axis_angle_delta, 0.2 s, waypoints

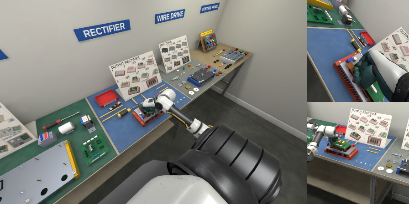R 425 -311 83, 6 4 -100, 88 47 8, 7, tips 18 31 106, 18 63 108, 6 44 74, -10 40 66, -21 39 60. Base. Head -39 48. Camera 50 -56 698, 52 -42 -75, -63 -77 0

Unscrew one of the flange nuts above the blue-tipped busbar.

position: 0.1 -0.1 0.0; rotation: -0.01 -0.02 -1.00 23.0; gripper: 0.8; thumb: 0.0 0.0 0.0; index: 0.0 0.0 0.0; middle: 0.0 0.0 0.0; ring: 0.0 0.0 0.0; little: 0.1 0.0 -0.1
base: 0.0 0.0 0.0
head: 0.5 0.0
